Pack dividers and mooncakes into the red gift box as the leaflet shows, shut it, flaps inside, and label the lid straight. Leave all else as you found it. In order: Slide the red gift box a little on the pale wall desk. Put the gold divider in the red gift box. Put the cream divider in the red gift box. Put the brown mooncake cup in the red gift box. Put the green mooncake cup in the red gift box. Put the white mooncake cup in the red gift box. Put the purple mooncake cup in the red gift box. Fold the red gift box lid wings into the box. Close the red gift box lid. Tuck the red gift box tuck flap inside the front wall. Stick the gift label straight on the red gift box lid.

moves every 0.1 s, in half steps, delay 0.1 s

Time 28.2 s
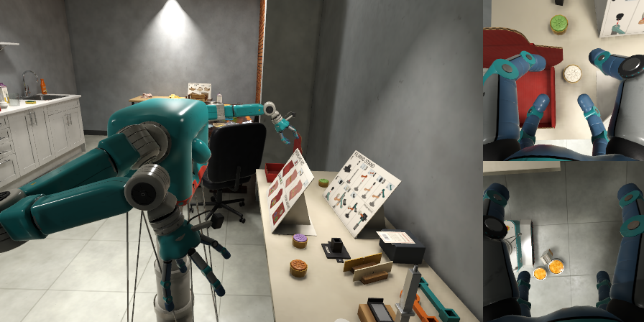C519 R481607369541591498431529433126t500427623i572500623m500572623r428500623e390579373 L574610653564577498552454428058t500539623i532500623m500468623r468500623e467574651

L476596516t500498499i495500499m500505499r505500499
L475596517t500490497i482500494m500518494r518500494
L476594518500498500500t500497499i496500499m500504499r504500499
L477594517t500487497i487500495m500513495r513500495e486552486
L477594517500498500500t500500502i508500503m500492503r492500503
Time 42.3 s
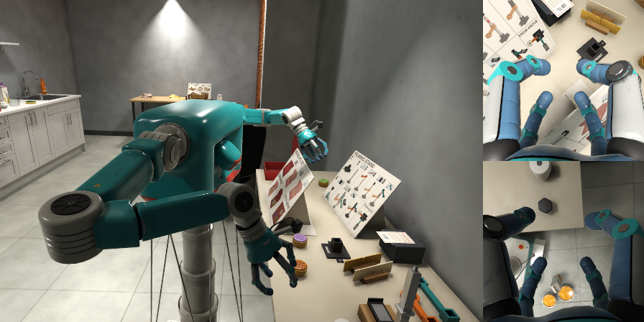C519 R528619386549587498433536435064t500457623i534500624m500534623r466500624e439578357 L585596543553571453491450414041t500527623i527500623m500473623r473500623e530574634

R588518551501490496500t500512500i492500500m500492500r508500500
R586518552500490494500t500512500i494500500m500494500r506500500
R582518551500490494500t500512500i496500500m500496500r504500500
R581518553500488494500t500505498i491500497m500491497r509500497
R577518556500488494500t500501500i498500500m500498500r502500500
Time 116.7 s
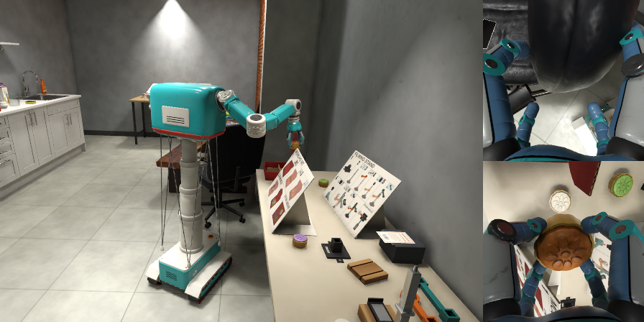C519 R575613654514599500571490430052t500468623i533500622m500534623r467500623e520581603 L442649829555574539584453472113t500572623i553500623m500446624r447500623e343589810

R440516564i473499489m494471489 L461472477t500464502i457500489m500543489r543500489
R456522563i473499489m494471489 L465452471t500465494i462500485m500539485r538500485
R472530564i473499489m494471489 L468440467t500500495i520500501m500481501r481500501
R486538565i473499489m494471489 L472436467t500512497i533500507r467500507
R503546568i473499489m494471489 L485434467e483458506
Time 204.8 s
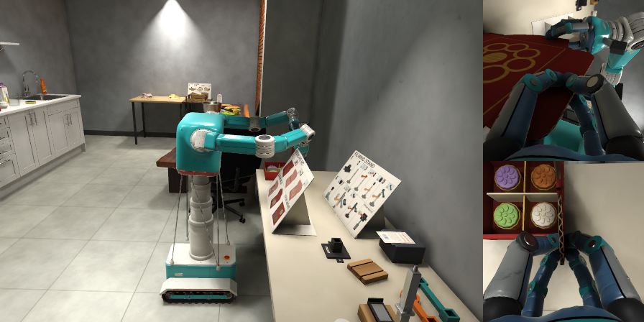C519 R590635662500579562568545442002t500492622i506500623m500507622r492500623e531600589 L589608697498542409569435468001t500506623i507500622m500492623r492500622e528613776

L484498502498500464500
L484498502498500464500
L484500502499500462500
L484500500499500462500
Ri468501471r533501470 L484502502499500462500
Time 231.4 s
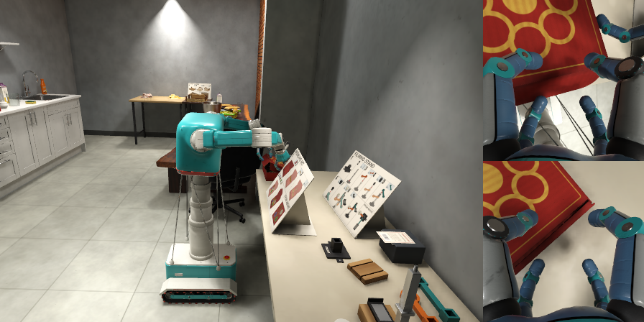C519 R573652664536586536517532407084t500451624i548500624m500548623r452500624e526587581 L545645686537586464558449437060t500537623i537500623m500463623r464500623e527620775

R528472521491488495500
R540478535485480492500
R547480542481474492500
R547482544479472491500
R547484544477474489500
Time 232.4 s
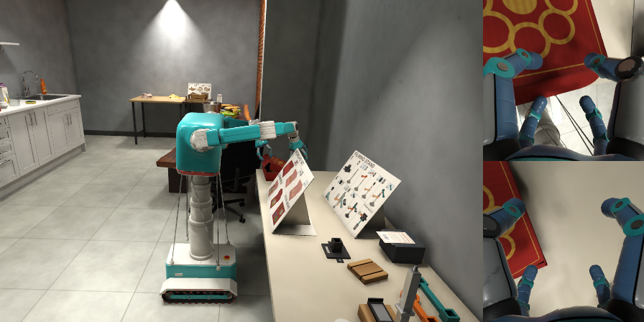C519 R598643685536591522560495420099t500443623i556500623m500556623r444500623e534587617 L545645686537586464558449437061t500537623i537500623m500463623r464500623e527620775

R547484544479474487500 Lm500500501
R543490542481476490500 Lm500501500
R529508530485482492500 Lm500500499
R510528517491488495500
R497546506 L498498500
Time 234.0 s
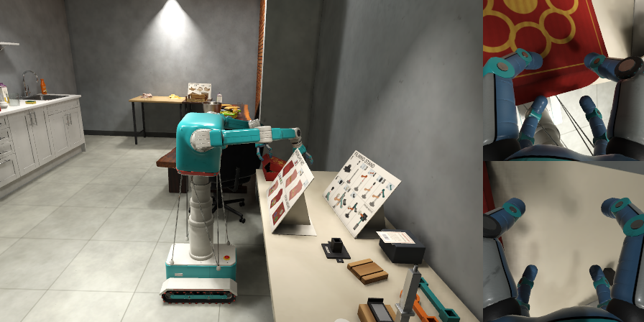C519 R605657694540591515574478436099t500443623i556500623m500556623r444500623e532599636 L545645686537586464558449437060t500537623i537500623m500463623r464500623e527620775

R490516499
R490508499
R488502499
R492500499
hold
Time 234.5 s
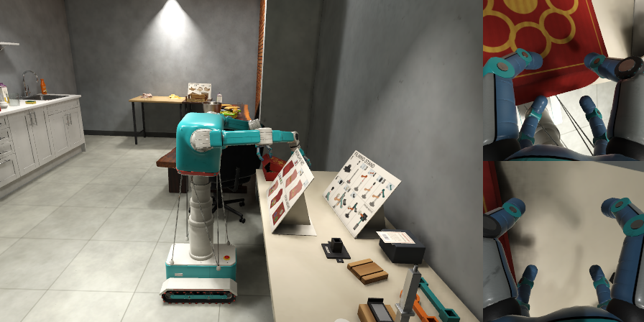C519 R602662694540591515574478436099t500443623i556500623m500556623r444500623e533600633 L545645686537586464558449437060t500537623i537500623m500463623r464500623e527620775

hold
L500504500502500484500
R498496500 L502510498502500470500
L504512498500500468500
L508512501501500474500
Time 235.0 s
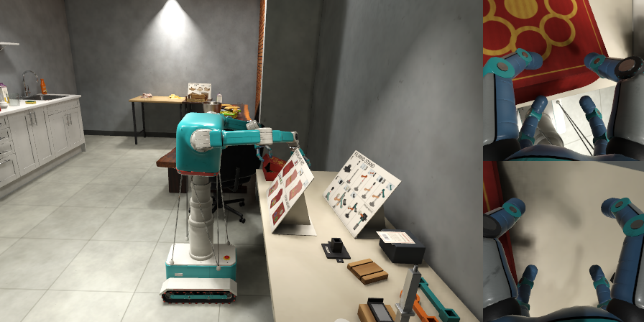C519 R602662694540591515574478436099t500443623i556500623m500556623r444500623e533600633 L546646686549580465551442437060t500537623i537500623m500463623r464500623e527621775

L512512501500500484500m500499500
L514512500499502490500
L514512502500500496500
L512510501500500500500
L508512501m500499500
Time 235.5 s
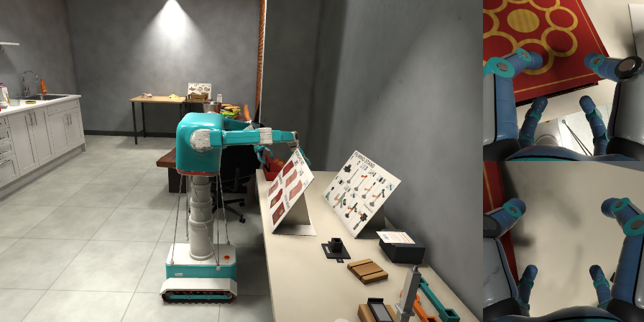C519 R602662694540591515574478436099t500444623i556500623m500556623r444500623e533600633 L549649686557574465544437436060t500537623i537500623m500463623r464500623e526623776

Rt500499500 L504514500500500498500
L502510500
Lm500501500
Li499500501
Rt500498499 Lm500502500
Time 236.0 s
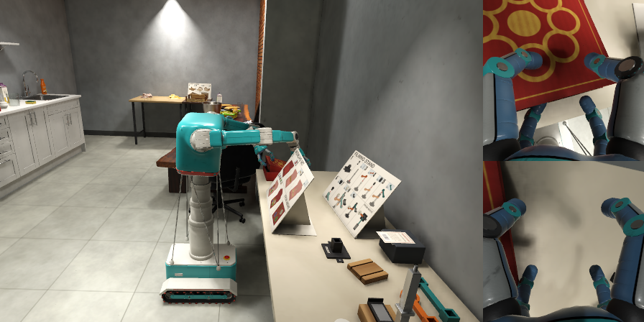C519 R602662694540591515574478436099t500444623i556500623m500556623r444500623e533600633 L549652686558574465543436436062t500537623i537500623m500462623r464500623e526624776

L502502502
L500506502500500498500
L496508502500502496500m500503500
Rt500497500 L492508501i499500500
L490506501500500502500
Lm500504500
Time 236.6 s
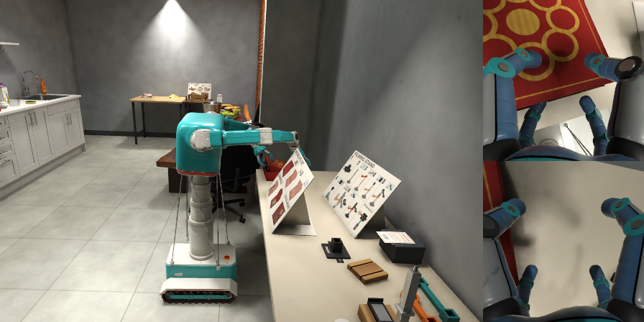C519 R602662694540591515574478436099t500444623i556500623m500556623r444500623e533600633 L548653686559573465542436436062t500537623i539500624m500461623r464500623e525626776

L496500502i496500499m500505500
hold
Li495500499
Rt500497500 L498498502500500502500i494500499m500506499
L500492502501500512500
L500486500499500524500i493500499
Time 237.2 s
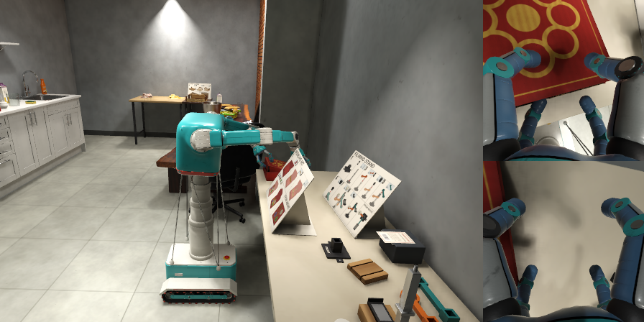C519 R602662694540591515574478436099t500444623i556500623m500556623r444500623e533600633 L548653686555576465545438436061t500537623i538500623m500463624r464500623e525625776

L500482498499500528500m500505499
L502484500499500528500m500505499
L502486500498500530500i502500500m500500499
L504490500498500530500m500497500
L504492498497500528500
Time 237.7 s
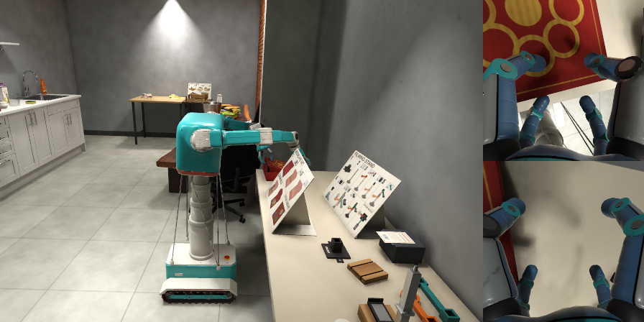C519 R602662694540591515574478436099t500443623i556500623m500556623r444500623e533600633 L548651686532588464560452436057t500537623i534500623m500466622r464500623e526622776

L502494498497500524500i502500500
L500500500500500514500
L498506500
Rt500497500 L496510502i502500501
L496510502500500498500
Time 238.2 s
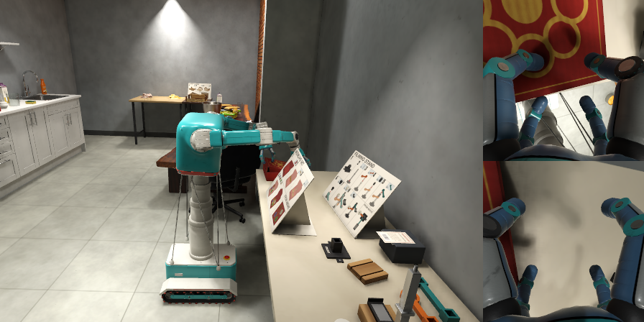C519 R602662694540591515574478436099t500444623i556500623m500556623r444500623e533600633 L548651686522590464565459437059t500537623i535500622m500464623r464500623e527622775

Rt500496499 L496510502
Li503500502
hold
L498500500
L498502500i504500501
R498498502500500500500 L498508500
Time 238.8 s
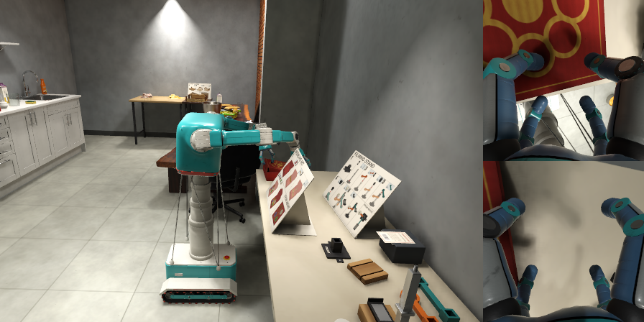C519 R602662694540591515573478436100t500443623i556500623m500556623r444500623e533600633 L548652686523590464565458437059t500537623i536500623m500464623r464500623e526623775

L498516500
L498518500498500498500
L498518502498500496500
L498516502501500494500i503500501
L496514502501500494500
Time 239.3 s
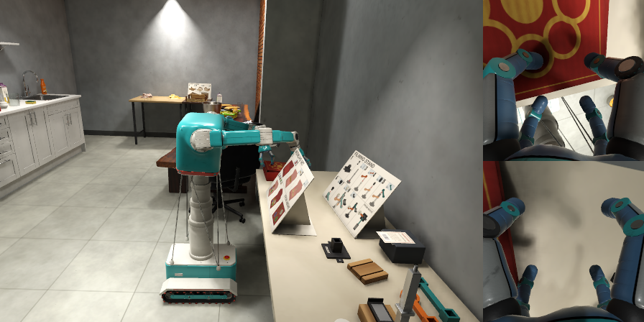C519 R602662694540591515573479436100t500443623i556500623m500556623r444500623e533600634 L548656686524590463564457437059t500537623i537500623m500464623r464500623e526625776

Rt500497500 L496512500499500494500
L496514500
L496514502500500496500
L496514502501500494500
Li502500500
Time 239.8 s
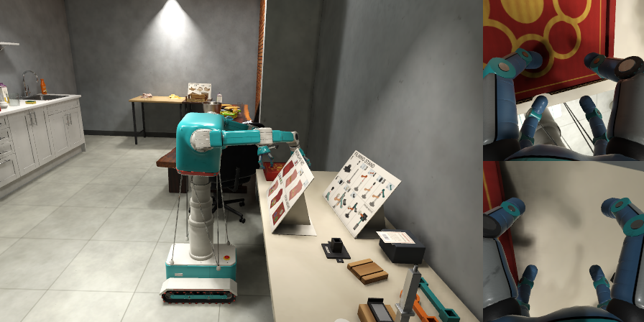C519 R602662694539591515573479436100t500443623i556500623m500556623r444500623e533600634 L548659686529588464562453437059t500537623i537500624m500464623r464500623e525628777

R498498500
L498506500
hold
R498496500t500503500i496500500m500496500r504500500 L498502502t500496500i497500501m500503500r504500500
R504484500t500512500i489500500m500488500r512500500 L498490502t500488500i489500500m500511500r512500500
R510468501i488500500m500488500r512500500 L498472500t500488500i489500500
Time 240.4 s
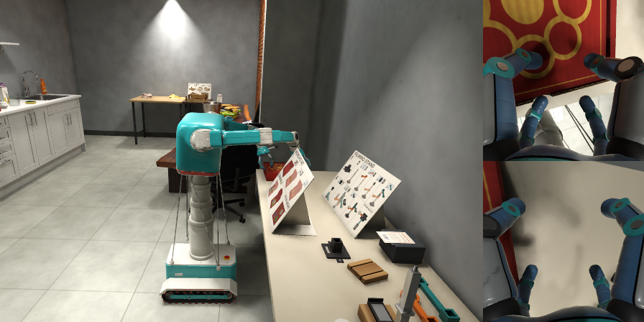C519 R602662694539591515573479436097t500444623i555500623m500555623r445500623e533600634 L548660686531588464561453436056t500535623i537500623m500465623r465500623e525628777

R512444499t500509500i489500500m500488500r512500500 L500446498t500489500i488500500m500511500r511500500
R510426499t500505500i488500500m500488500r512500500 L500430500t500495500i495500500m500496500r505500500
R507414495t500504500i488500500m500488500r512500500 L499418506t500497500i495500500r504500500
R499412490t500505500i488500500m500488500r512500500 L500414516t500498499i497500499m500504499r503500499
R487414474t500510500i488500500m500488500r512500500 L500412534t500493497i489500496m500516496r511500496
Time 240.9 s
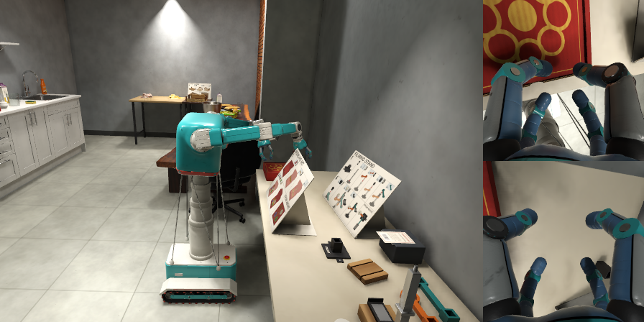C519 R605645693540591515573478436066t500457623i537500623m500536623r463500623e532593635 L548643687530588464561453437039t500522623i524500623m500469623r477500623e527620776

R473420460t500512500i492500500m500490500r507500500 L500412550500498500500t500499500i498500500m500505500r501500500
R462422445t500512500i494500500m500495500r505500500 L501412561t500501501m500503501
R457424438t500503499i495500499m500496499r505500499e490434416 L502414565t500498499i497500499m500502499r503500499
R457426438t500511496i482500493m500483493r519500493e483440421 L502416565t500502501i502500501m500500501r498500501
R457428438t500503499i497500499m500497499r503500499 L500416564r498500501
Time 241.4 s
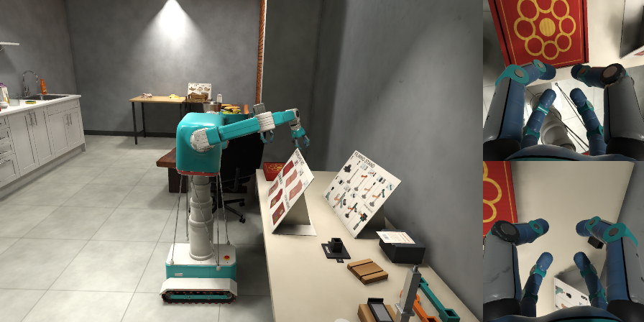C519 R596622679540590515573478436038t500471622i523500622m500523622r477500622e530574614 L548618704530588464562453437026t500519622i519500622m500480622r482500622e524604788

R457428438t500511497i488500495m500488495r512500495 L502414565
R457426438t500499502i507500503m500507503r493500503 L502414563
R457426438t500501500i498500500m500499500r502500500 L501416563
R457426438t500497502i508500503m500508503r492500503 L501422561
R457426438m500505502 L499450538
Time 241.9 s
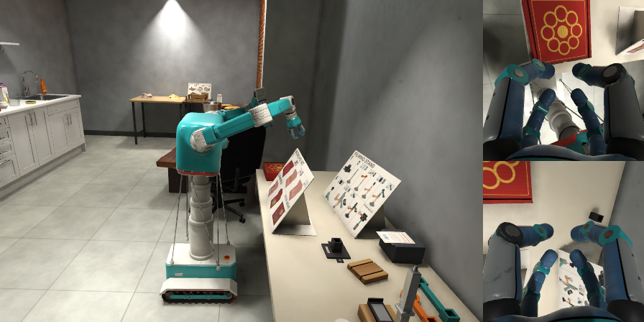C519 R585602662540590515573478436030t500477622i519500621m500519621r481500621e523563595 L548596721530588463562453437030t500522623i522500623m500478623r479500623e518593798

R459432443m500505502
R474456465i503500501r497500501 L498496500
R491484489
hold
L500498500
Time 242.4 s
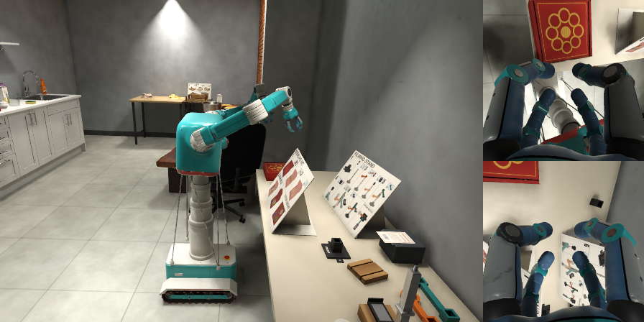C519 R579593654540591515573479436035t500475623i524500623m500524623r476500623e518560588 L548594723530588464562453437030t500522623i522500623m500478623r479500623e517592798

hold
B498500494
B494500484
B490500472
R492494495 L494496497 B486499462
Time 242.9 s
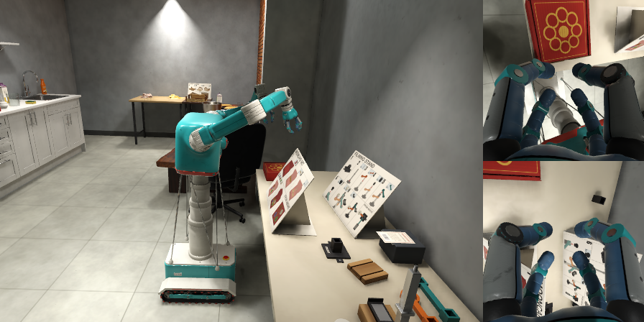C519 R577594651540591514572479434035t500475623i525500623m500524623r476500623e515560587 L548594720529588463560453435030t500522623i522500623m500478623r479500623e518592797

B482498451
B479498439
R498498500 L498498498 B476497427
R498498498 B474495418
B472495406
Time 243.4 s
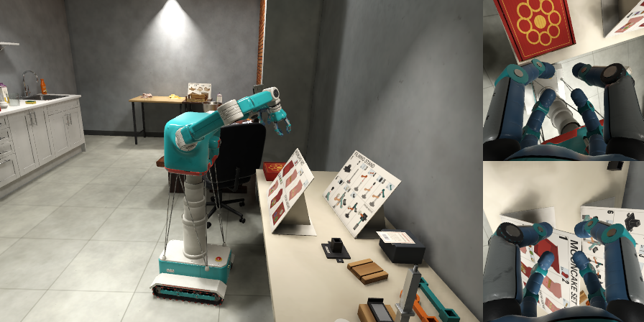C519 R556593630542591506558479422035t500475623i525500623m500524623r475500623e482560578 L540594703522588458547453425030t500522623i522500623m500478623r479500623e526592784

R498498498500502500500 B471493397
L500496498 B471491394
B472489395
B473487397
B475485400
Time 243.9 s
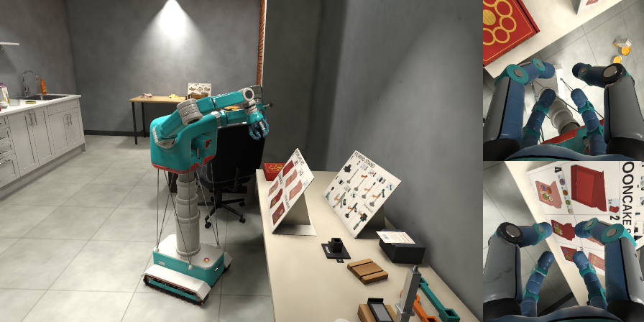C519 R525593607542591495536479409035t500475623i525500623m500524623r475500623e445560575 L528594682511588454527453416030t500522623i522500623m500478623r479500623e534591765

L498498501 B478483407
B481481414
B484479421
B488478432
B491476442
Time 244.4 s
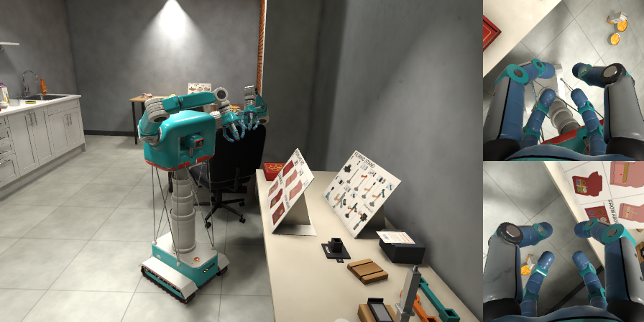C519 R493593593540591486514479403035t500475623i525500623m500524623r475500623e404560581 L514594665500588453507453412030t500522623i522500623m500478623r479500623e539591742

R502498499 B495475454
L501498502
R502498499 B507472488
R504498502500498500500 L502500503 B518471502
R504500499 B529472519
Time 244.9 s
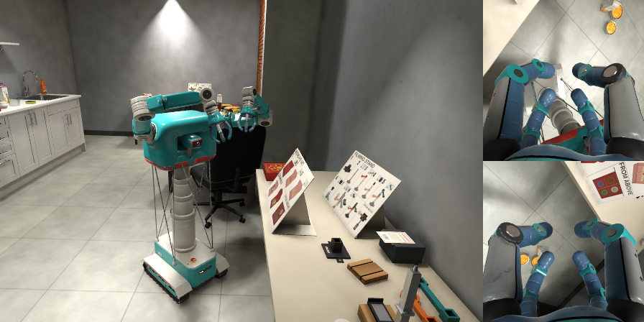C519 R482593582538590481503478402035t500475623i525500623m500524623r475500623e393560581 L511594652495588453496453412030t500522623i522500623m500478623r479500623e545592726

B537472524
L503498500 B546473525
B554475526
R502498499 L502498499 B560476527
B564477529
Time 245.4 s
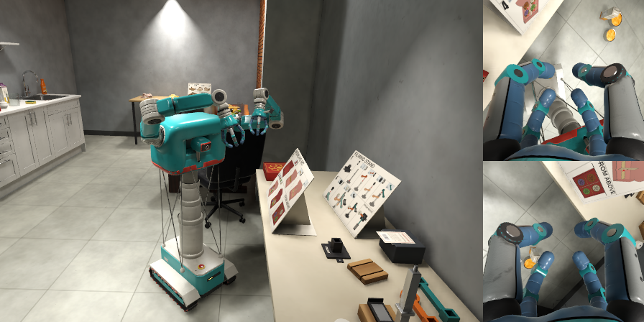C519 R499593566538591482504479402035t500475623i525500623m500524623r475500623e407560568 L527594636494588453497453412030t500522623i522500623m500478623r479500623e559592712

B567479530
B568480531
B566482531
B562483530
B558484530
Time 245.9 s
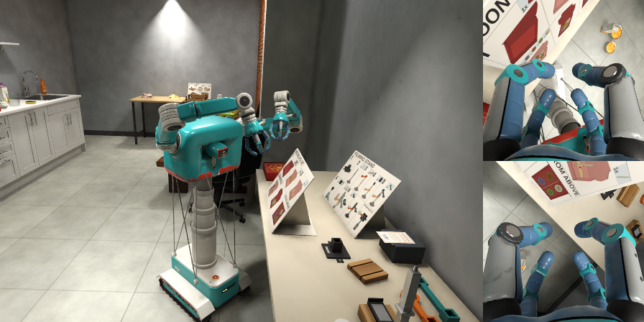C519 R525594542538591482505479402035t500475623i525500623m500524623r475500623e432560543 L553594612495588453498453412030t500522623i522500623m500478623r479500623e583592689

B551485530
B541486529
R497494505 B532487528
B521487528
hold
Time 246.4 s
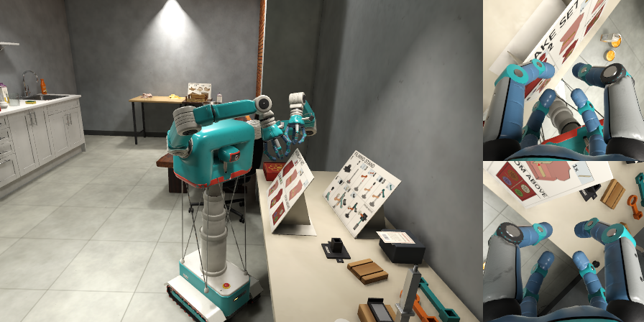C519 R543593527539591483506479402035t500475623i525500623m500524623r475500623e452560525 L569594597495588453499453412030t500522623i522500623m500478623r479500623e601591673

B504487529
B502489523
L497498500 B500490533
B499491543
R500498504 B500492549
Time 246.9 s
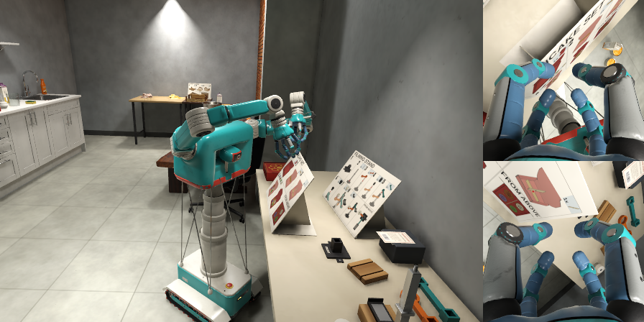C519 R556593537540591488519479404035t500475623i525500623m500524623r475500623e467560522 L573594610502588453510453412030t500522623i522500623m500478623r479500623e595592688

B500494557
L500498500 B499496566
R500498504 B500498571
R500496504 B501501571
R502498499 B500503574
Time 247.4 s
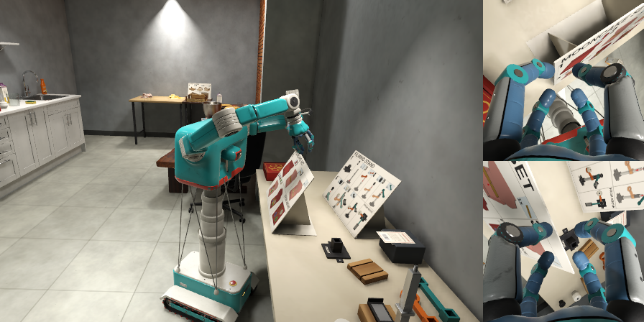C519 R577593560542591498541479411035t500475623i525500623m500524623r475500623e494560524 L576594635513588454531453417030t500522623i522500623m500478623r479500623e578592716

L500498500 B500505574
B501508567
L500498500 B501510561
B501513551
B500515540
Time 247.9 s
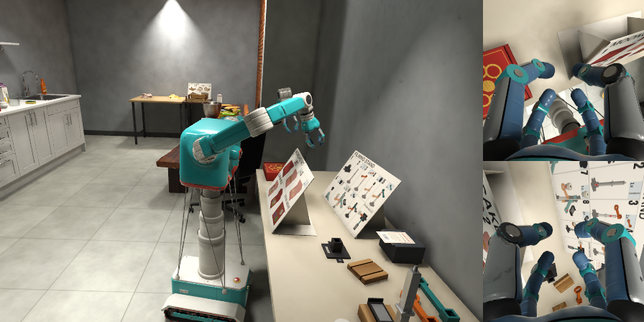C519 R593593587542591508562479424035t500475623i525500623m500524623r475500623e522560532 L574594660524588459551453428030t500522623i522500623m500478623r479500623e556592739

B499517526
R498498496 B499518515
R494496498 L496496498
hold
hold
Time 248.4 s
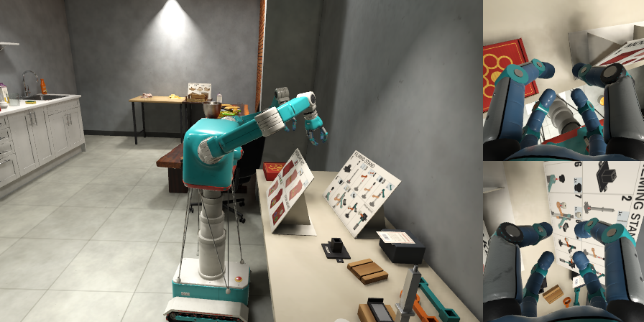C519 R597593593541591510566479428035t500475623i525500623m500524623r475500623e528560535 L574594665526588460554453431030t500522623i522500623m500478623r479500623e551592743

hold
hold
hold
R506494458510510496500 B500500500
R515494414520522492500
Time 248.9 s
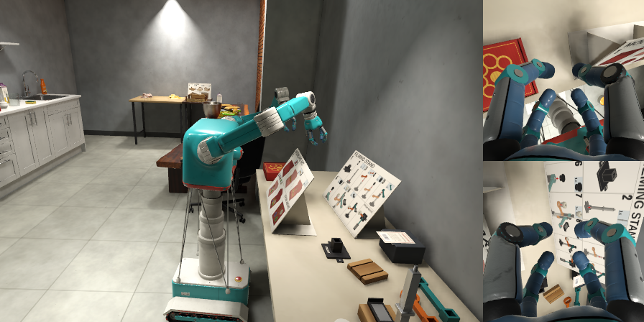C519 R597593590543590512563480425035t500475623i525500623m500524623r475500623e527560532 L574594665526588460554453430030t500522623i522500623m500478623r479500623e552592743

R518494394522526490500
R514490398522526488500 L494496500
R516490404522526488500
R520494402522524490500
R518494400524524490500e456518454 L500498500
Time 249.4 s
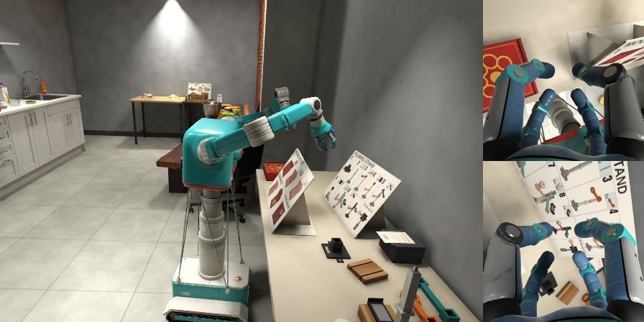C519 R603592562555582518541492409035t500475623i525500623m500524623r475500623e516567514 L574594664526588460554453430030t500522623i522500623m500478623r479500623e552592743

R516494400524526490500
R514502404522526490500
R516512410522526490500
R516524414522526490500
R514534420522526488500
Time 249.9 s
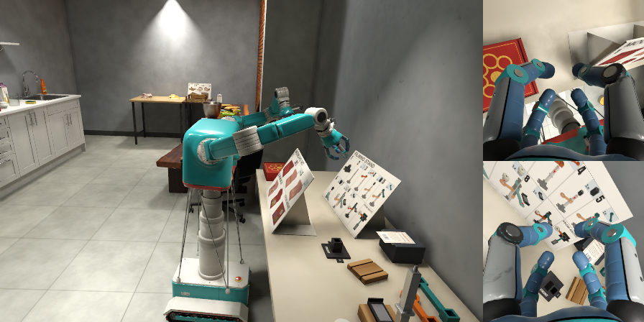C519 R608595537566572520518510402035t500475623i525500623m500524623r475500623e506573504 L573594665526588460554453430030t500522623i522500623m500478623r479500623e551592743

R514546426522526488500
R514556432522526490500 L498498498
R514568436522526490500
R514576442524526488500e482524484
R514580444524526488500
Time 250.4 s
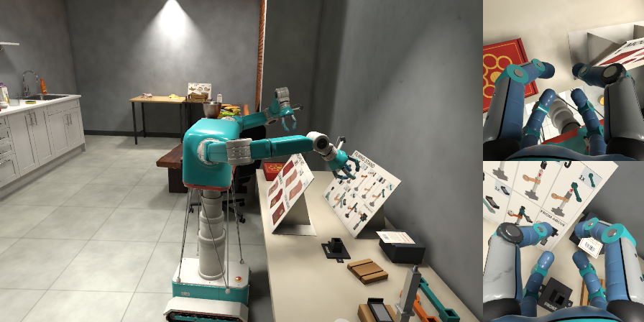C519 R613612518578561516496530405035t500475623i525500623m500524623r475500623e500581498 L574594664526588460554453430030t500522623i522500623m500478623r479500623e551592743

R512582446522526490500
R514586446522526490500
R516582448522524490500
R514584446522524490500
R514582446522526488500
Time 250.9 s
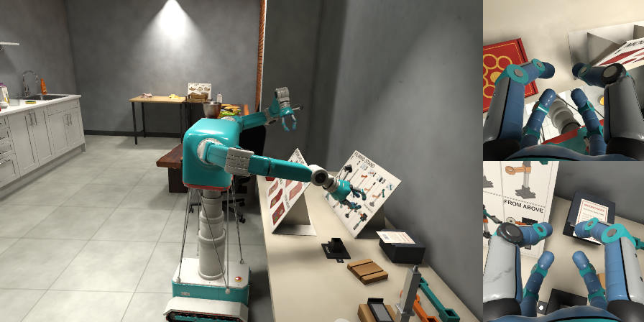C519 R617635503586550509479551417035t500475623i525500623m500524623r475500623e501591497 L573594665526588460554453430030t500522623i522500623m500478623r479500623e551592743

R514582446522526490500
R514576450522524490500
R508546468514516494500
R502514488
hold
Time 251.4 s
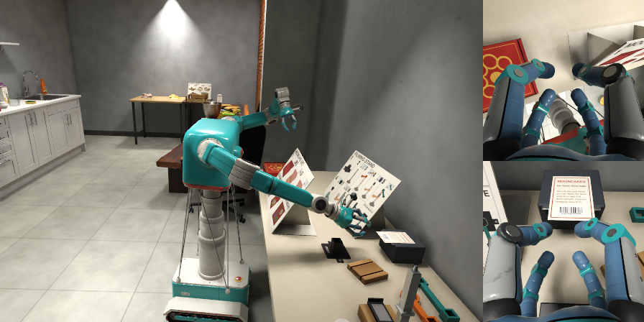C519 R620650493590544501469564429035t500475623i525500623m500524623r475500623e505601497 L574594664526588460554453430030t500522623i522500623m500478623r479500623e551592743

hold
R514512496
R528524492500502500500
R536526492500502500500
R536524490500502500500e572472548 Le500500500
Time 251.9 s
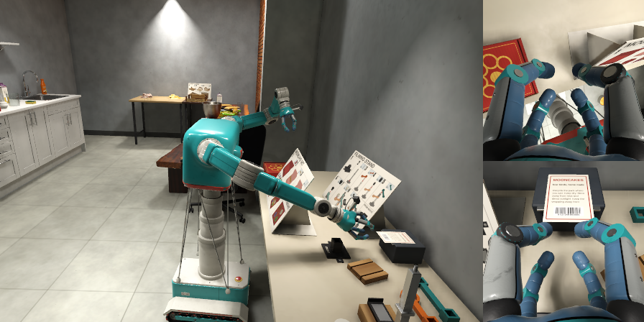C519 R624654492590544499468564430035t500475623i525500623m500524623r475500623e509602499 L574594665526588460554453430030t500522623i522500623m500478623r479500623e551592743

R534520490500500500500
R536504492
R530516498 L498502502
R528506494
R528500498
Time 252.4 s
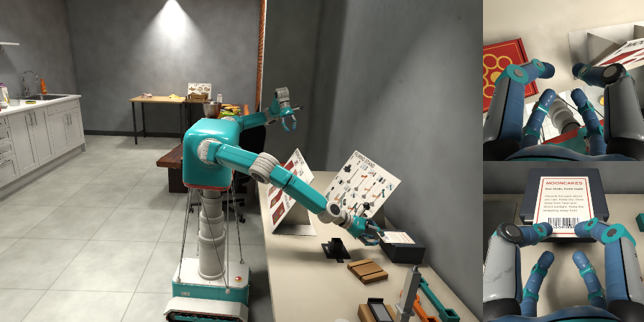C519 R634659491590544499468564430035t500475623i525500623m500524623r475500623e526600513 L574594664526588461554453430030t500522623i522500623m500478623r479500623e551592743

R524498502
R516498502
hold
hold
hold
